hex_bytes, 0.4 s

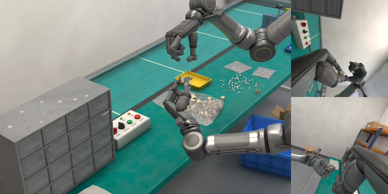R 113 690 1436, -6 90 -44, -71 -34 -61, 24, tips 20 27 128, 20 85 130, 8 52 88, -12 48 78, -25 47 71. L 110 732 1380, 32 -64 69, 74 -28 -61, 1, tips 19 -42 148, 19 -68 149, 8 -53 75, -12 -52 66, -26 -49 60. Camera 1050, -1 50 87, 100 3 0

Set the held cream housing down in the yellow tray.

8708809BF7F88137B3C96800800800800800800800800800800800800800800800800800800800800800FFF7F27FE804800800800800800800800800800800800800
